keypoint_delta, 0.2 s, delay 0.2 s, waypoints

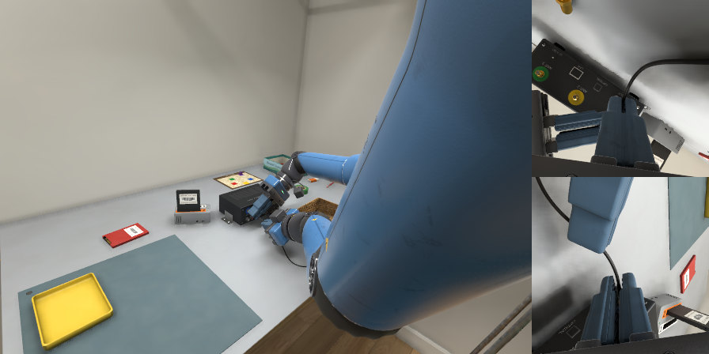R -11 394 703, -63 66 -41, -48 -75 -46, 7. L 31 406 659, -46 46 76, -66 41 -63, 2. Base. Camera 447, 2 36 93, 100 -6 0

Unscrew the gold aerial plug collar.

R470471472559548555559572555 L500500501503499502497502497 B500501500
